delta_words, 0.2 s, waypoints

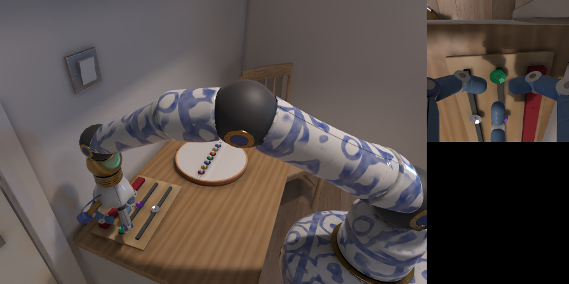R -223 576 450, 0 100 0, -62 0 79, 29, tips 0 -23 133, 19 11 133, -19 11 133. Base. Camera 626, 2 58 82, 100 -3 0

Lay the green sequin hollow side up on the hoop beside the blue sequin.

R down 14 near 1 tipaway 0 close 1t500501500i500500500m500500500 B500500500
